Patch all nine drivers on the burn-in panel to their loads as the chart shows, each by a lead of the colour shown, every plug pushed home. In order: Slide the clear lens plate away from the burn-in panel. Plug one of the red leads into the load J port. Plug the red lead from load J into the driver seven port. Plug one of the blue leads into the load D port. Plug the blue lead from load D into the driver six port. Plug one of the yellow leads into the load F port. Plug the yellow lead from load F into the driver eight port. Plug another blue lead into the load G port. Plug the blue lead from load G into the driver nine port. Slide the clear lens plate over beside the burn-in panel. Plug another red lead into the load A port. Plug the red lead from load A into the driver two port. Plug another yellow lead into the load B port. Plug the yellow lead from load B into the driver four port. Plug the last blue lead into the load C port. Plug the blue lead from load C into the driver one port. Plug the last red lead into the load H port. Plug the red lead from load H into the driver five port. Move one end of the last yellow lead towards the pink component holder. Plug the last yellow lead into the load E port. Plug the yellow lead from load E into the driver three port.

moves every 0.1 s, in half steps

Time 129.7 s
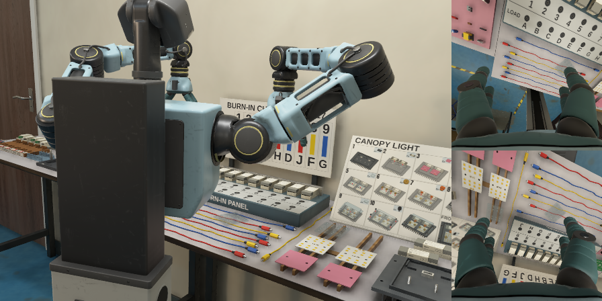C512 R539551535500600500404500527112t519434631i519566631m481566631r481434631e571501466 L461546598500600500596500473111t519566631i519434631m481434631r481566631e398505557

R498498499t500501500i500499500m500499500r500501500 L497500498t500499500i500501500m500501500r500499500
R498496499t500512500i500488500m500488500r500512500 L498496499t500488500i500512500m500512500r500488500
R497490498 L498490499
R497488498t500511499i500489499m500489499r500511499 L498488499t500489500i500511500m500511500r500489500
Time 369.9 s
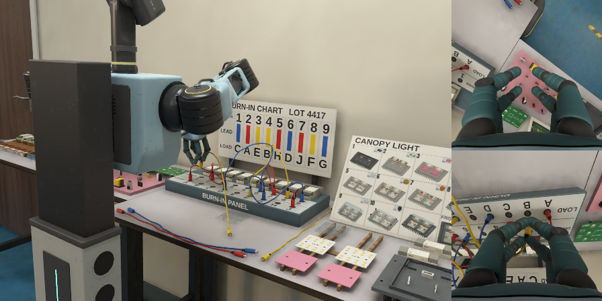C512 R477587616516598513424503565000t519498631i519507633m481506632r481490633e509511547 L409565628500598479400500502016t519516631i519484631m481484631r481516631e343523603

R469498468481500481500t500514493i500475486m500478488r500523488
R470506470480500480500t500509496i500481491m500484492r500517492
R478520479481500481500t500508496i500483492m500486493r500515493
R495538496487500488500t500510495i500482491m500485492r500517492e464554519
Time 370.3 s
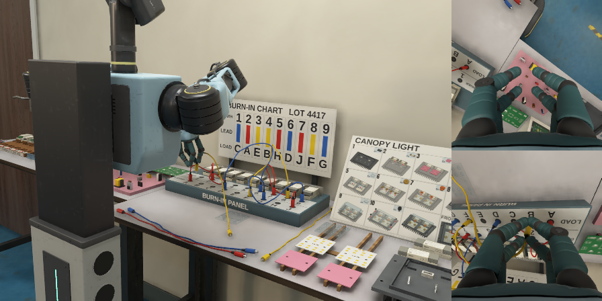C512 R472589612525597503425518564000t519497632i519507633m481507632r481489633e501512550 L409565628500598479400500502016t519516631i519484631m481484631r481516631e343523603

R509550511i500480490m500483492r500518492e480574518
R519550519t500512494i500479489m500482491r500520491e493570510
R522542521i500478488m500481490r500521490e493558507
R521532518t500513493i500477487m500479489r500522489e494548505
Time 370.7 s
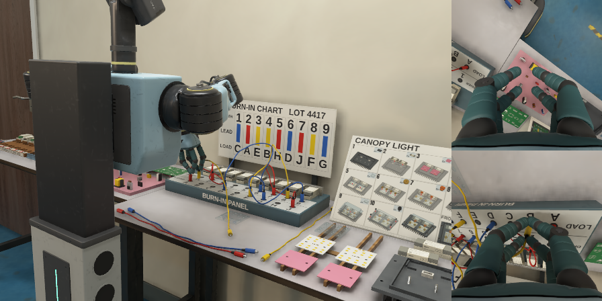C512 R475597615527596500426520564000t519497631i519507633m481506632r481490633e499522551 L409565628500598479400500502016t519516631i519484631m481484631r481516631e343523603

R517522515t500514493i500476486m500478488r500523488
R513516509t500515492i500474485m500477487r500524487
R508512506i500473484m500476486r500526486
R504508501t500516491i500472483m500475485r500527485
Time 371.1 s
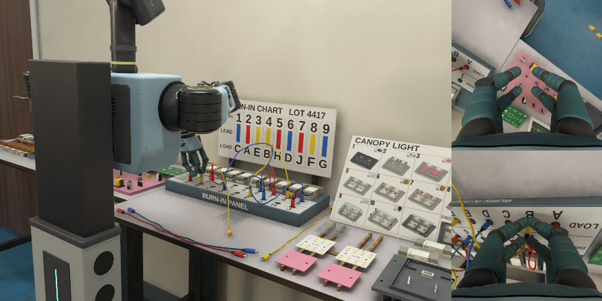C512 R477599617527596501426520564000t519497631i519507633m481506632r481490633e498526552 L409565628500598479400500502016t519516631i519484631m481484631r481516631e343523603

R503508500t500517490i500471482m500474484r500528484
R501508498i500470481m500473483r500529483
R500512497t500518489i500469480m500472482r500530482
R500512497t500519489i500468479m500471481r500531481
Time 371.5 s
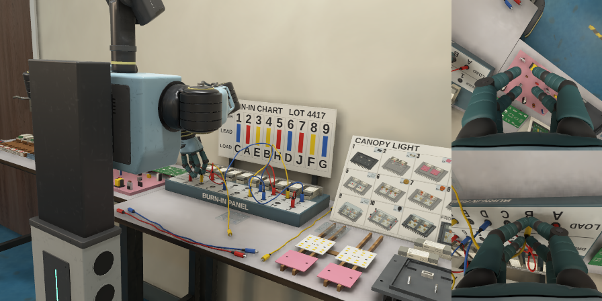C512 R477601618527596501426520564000t519498631i519507633m481506632r481490632e497527552 L409565628500598479400500502016t519516631i519484631m481484631r481516631e343523603

R501512496i500467478m500470480r500532480
Rt500520488i500466477m500469479r500533479
R502508497i500465476m500468478r500534478
Rt500521487i500464475m500467477r500535477
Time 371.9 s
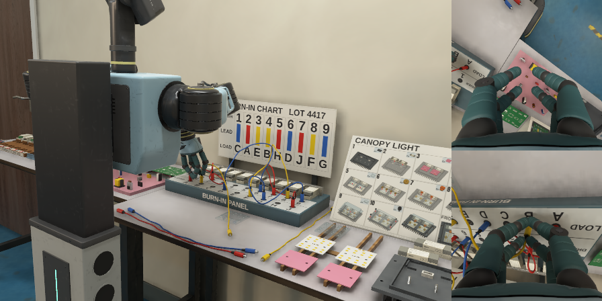C512 R477601618528596501426520564000t519498631i519507633m481506632r481490632e497528552 L409565628500598479400500502016t519516631i519484631m481484631r481516631e343523603

Rt500522486i500463473m500466476r500536476
Ri500462472m500465475r500537475
Rt500523485i500461471m500464474r500537474
Rt500524485i500461470m500464473r500538473
Rt500524484i500460469m500463472r500539472
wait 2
R501510496
R501512496
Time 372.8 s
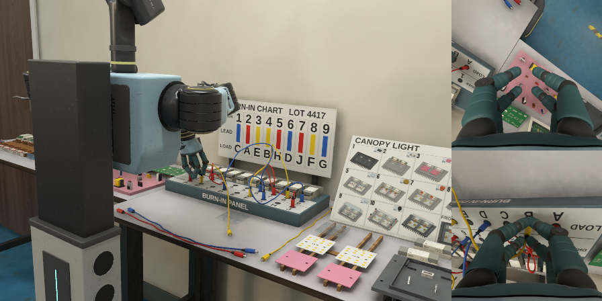C512 R477601618528596502426520564000t519498631i519507633m481506632r481490632e497528552 L409565628500598479400500502016t519516631i519484631m481484631r481516631e343523603

R501518496
R502522497
R501524498
R501520498
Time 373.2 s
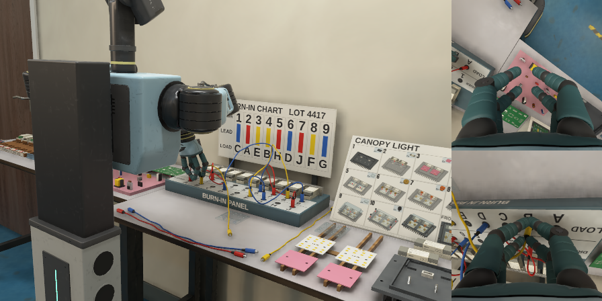C512 R477603618528596502426520564000t519498631i519507633m481506632r481490632e497529552 L409565627500598479400500502016t519516631i519484631m481484631r481516631e343523603

hold
hold
R502512497
R502506497
R502502497
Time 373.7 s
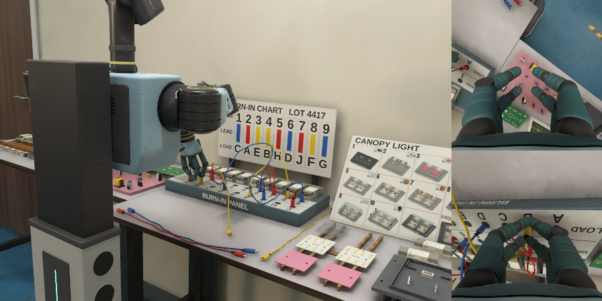C512 R477603618528596502426520564000t519498631i519507633m481506632r481490632e497529552 L409565627500598479400500502016t519516631i519484631m481484631r481516631e343523603

R502498497
R502498497
hold
hold
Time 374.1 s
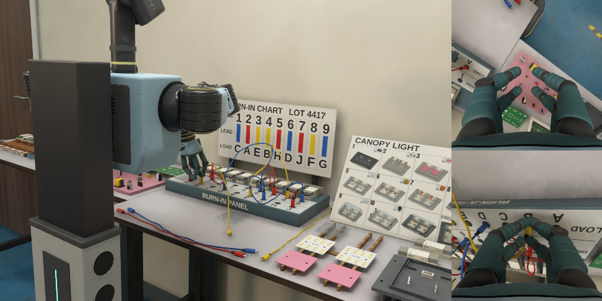C512 R477602618527596501426520564000t519498631i519507633m481506632r481490632e497528552 L409565628500598479400500502016t519516631i519484631m481484631r481516631e343523603

hold
hold
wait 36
Rt500522486i500463472m500466475r500536475
Rt500509493i500477485m500480487r500523487
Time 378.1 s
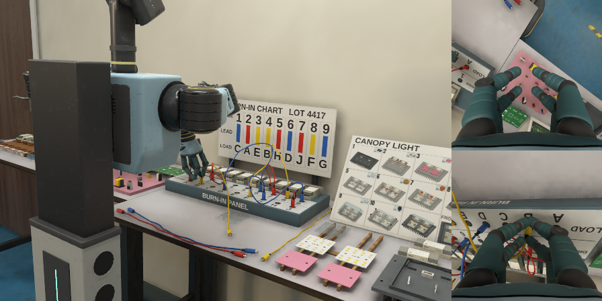C512 R477602618527596501425520564000t519498631i519507633m481506632r481490632e497528552 L409565628500598479400500502016t519516631i519484631m481484631r481516631e343523603

Rt500493499i500499495m500501497r500503496
Rt500487500i500509498m500510499r500494499
Rt500489501m500510500r500493499
Rm500510501r500493500
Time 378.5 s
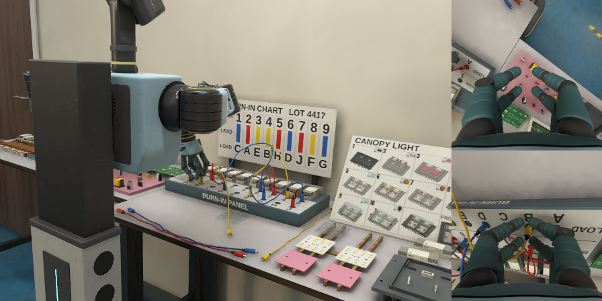C512 R477603618527596501426520564009t519487630i519512631m481513631r481486631e497529552 L409565628500598478400500502016t519516631i519484631m481484631r481516631e343523603

Rm500504500r500497500
Rm500501500
R501490498r500501500
R501472498
